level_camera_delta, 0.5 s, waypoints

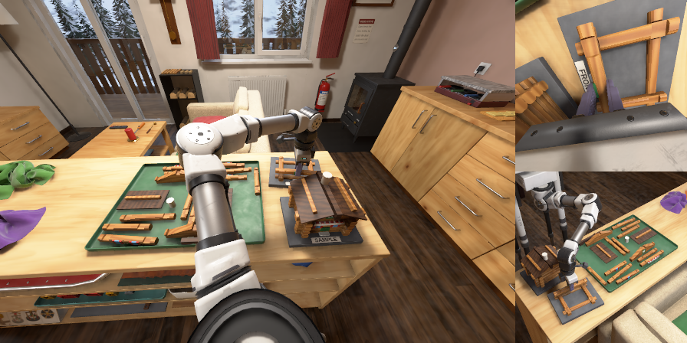R 164 469 524, 0 100 -1, 10 1 100, 20. Base. Camera 530, 0 67 74, 100 0 0

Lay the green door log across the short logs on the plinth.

R500517500500501500491 B500500500
